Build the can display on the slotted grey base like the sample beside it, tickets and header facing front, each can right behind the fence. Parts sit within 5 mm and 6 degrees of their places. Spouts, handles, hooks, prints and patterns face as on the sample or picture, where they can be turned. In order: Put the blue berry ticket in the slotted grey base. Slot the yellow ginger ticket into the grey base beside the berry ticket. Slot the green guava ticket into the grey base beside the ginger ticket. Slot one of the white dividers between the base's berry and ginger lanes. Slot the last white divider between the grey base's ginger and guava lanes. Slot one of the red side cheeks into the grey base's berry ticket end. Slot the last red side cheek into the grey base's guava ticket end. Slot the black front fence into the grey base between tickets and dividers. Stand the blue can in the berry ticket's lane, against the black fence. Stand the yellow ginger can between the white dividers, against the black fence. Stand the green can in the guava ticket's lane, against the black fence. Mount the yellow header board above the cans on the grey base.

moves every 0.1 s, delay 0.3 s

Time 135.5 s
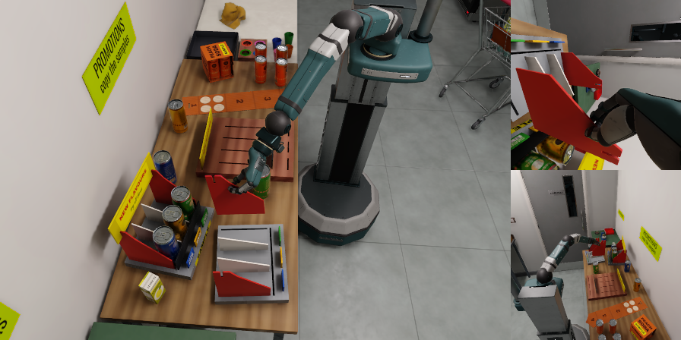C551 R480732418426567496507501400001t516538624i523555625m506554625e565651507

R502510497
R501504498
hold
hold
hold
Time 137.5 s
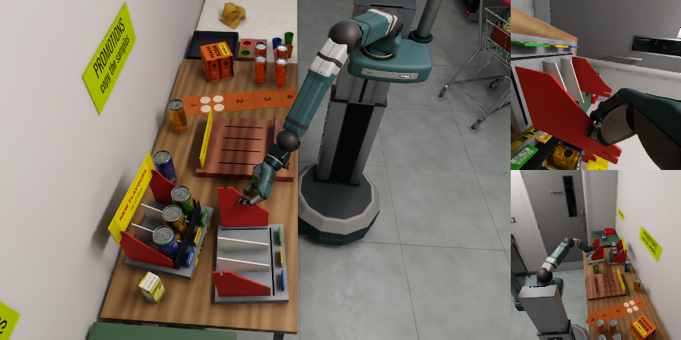C551 R487747419419557488512495401001t515538624i524555625m506554625e565656504

hold
R499502503499500502500
R499504506498500503500
R499506505498501502500
R499505502498500501500
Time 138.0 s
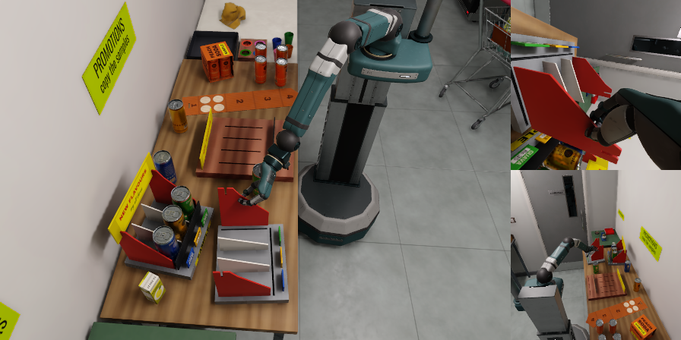C551 R487747419419557488512495401001t515538624i524555625m506554625e565656504

R499505499
R500505497
R500506496
R501507496
R503505498
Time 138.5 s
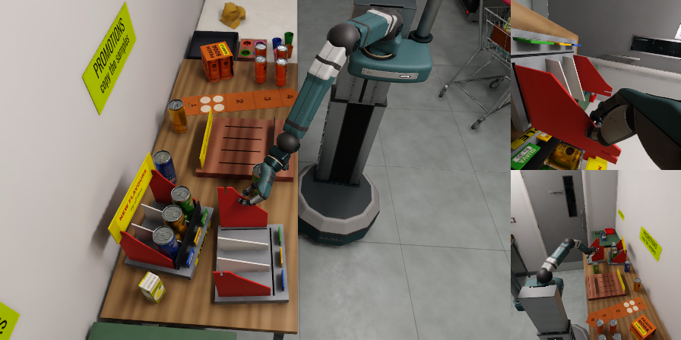C551 R486750420417554486512493401001t515538624i524555625m506554625e564658504

R504504500
R504504501
R502506501
R501506500
R500506500
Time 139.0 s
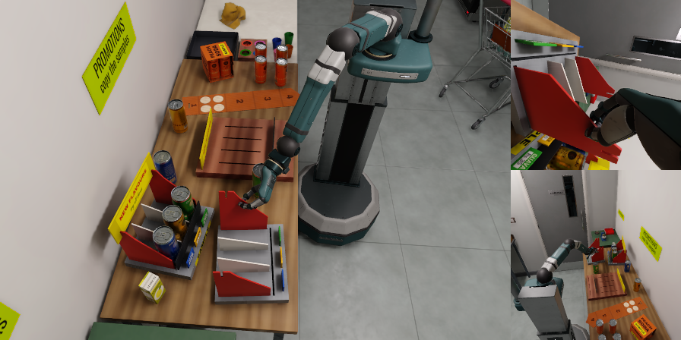C551 R487753419417555486512493401001t515538624i524555625m506554625e564661503

hold
hold
hold
hold
R498502497
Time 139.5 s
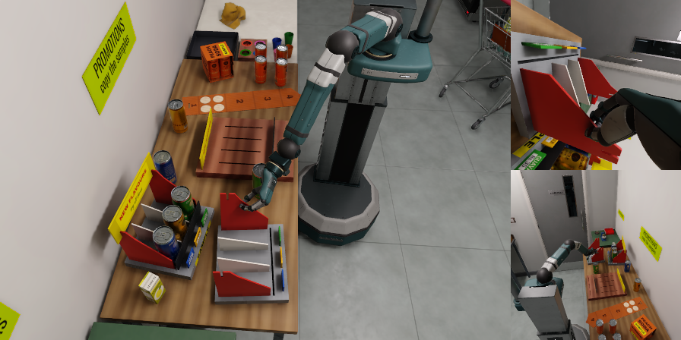C551 R487756419418555486512493401001t515538624i524555625m506554625e564663503

R496504494
R495506493500500500500
R496505493
hold
Rm500495497
R500500503
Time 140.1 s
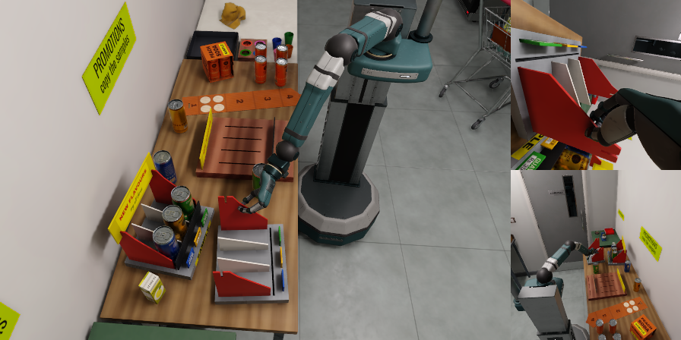C551 R486757417418555486512493401001t515538624i524554625m506554626e564666502

R500500506t501505499i500498500m500496498
Rt500502500i500499500m499499500
R500499502t500499500i500501500m499501500
R499500501500500500500t500497500i500503500m500503500
R499499501t500495500i500506500m500505500
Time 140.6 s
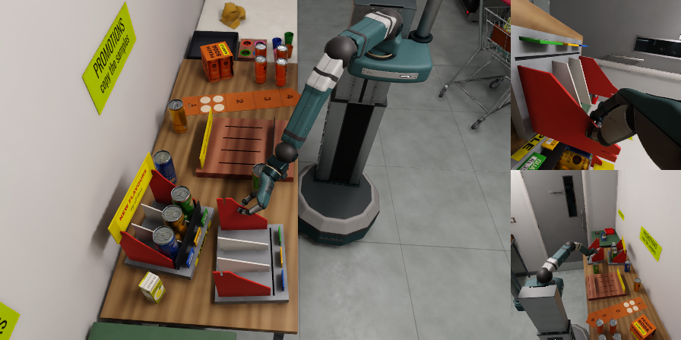C551 R485758417417555486512493401001t515538624i524554625m507554625e563667502

R500496501t500493500i500507500m500508500
R501492500t500496500m500506500
R500486500
R500482500
R500482500
